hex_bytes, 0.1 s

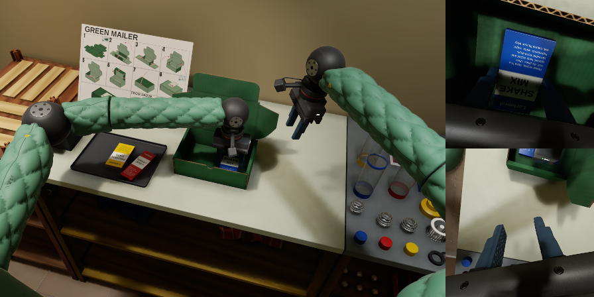R 220 653 735, -17 98 4, -21 -8 97, 40. L 60 870 807, 0 100 0, -97 0 25, 58. Base. Camera 896, 3 71 71, 100 -4 0

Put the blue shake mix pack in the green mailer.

800800800800800800A3B80080080080080381D557800800800
